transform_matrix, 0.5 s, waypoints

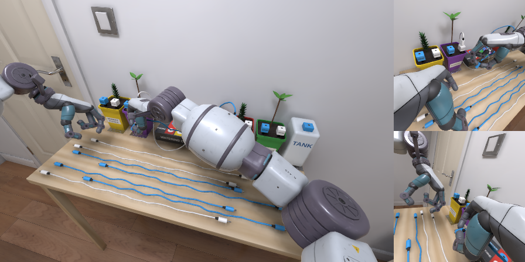R 806 337 129, -2 40 -92, 69 67 27, 2, tips 25 40 133, 28 67 138, 9 57 82. L 722 470 125, -41 -47 -78, -91 25 33, 34, tips 22 -20 139, 23 -96 141, 8 -54 93. Base. Camera 334 -27 578, 74 18 -65, 25 -97 2
right matrix: -0.723 0.690 -0.022 0.806 0.628 0.671 0.395 0.337 0.288 0.272 -0.918 0.129; gripper: 0.002; thumb: 0.025 0.040 0.133; index: 0.028 0.067 0.138; middle: 0.009 0.057 0.082
left matrix: -0.043 -0.911 -0.410 0.722 -0.849 0.249 -0.466 0.470 0.527 0.328 -0.784 0.125; gripper: 0.034; thumb: 0.022 -0.020 0.139; index: 0.023 -0.096 0.141; middle: 0.008 -0.054 0.093
base: 0.000 0.000 0.000

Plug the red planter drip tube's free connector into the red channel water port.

right matrix: -0.847 0.508 0.156 0.888 0.520 0.853 0.042 0.264 -0.112 0.117 -0.987 0.139; gripper: 0.000; thumb: 0.027 0.064 0.121; index: 0.033 0.043 0.119; middle: 0.009 0.057 0.081
left matrix: -0.383 -0.916 -0.116 0.714 -0.894 0.399 -0.202 0.464 0.232 0.027 -0.972 0.150; thumb: 0.023 -0.019 0.140; middle: 0.008 -0.054 0.092
